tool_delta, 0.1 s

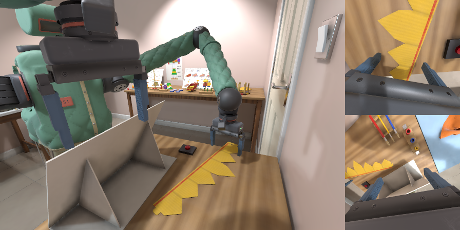R -103 93 225, 0 100 0, -72 0 -70, 110. L 205 369 568, 0 100 0, -70 0 71, 110. Base. Camera 423, -2 35 94, 100 6 0

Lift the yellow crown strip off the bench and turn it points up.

R500500500 L501501507
